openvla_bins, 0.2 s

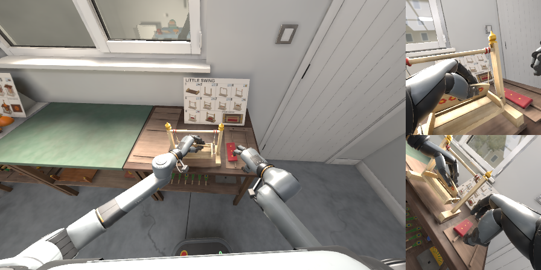R 169 117 611, -9 29 95, -37 -90 23, 54, tips 17 11 123, 27 81 125, 6 82 125, -13 40 66. L -8 53 673, 64 17 75, -13 98 -12, 0, tips 17 -40 124, 24 -57 125, 6 -55 125, -13 -54 121. Base. Camera 1418, 0 -67 -74

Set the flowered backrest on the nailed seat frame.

128 128 128 128 128 128 143 128 128 128 128 128 128 128 128 128 128 128 128 130 124 133 128 130 127 0 128 129 128 128 128 128 128 129 127 128 128 128 128 128 128
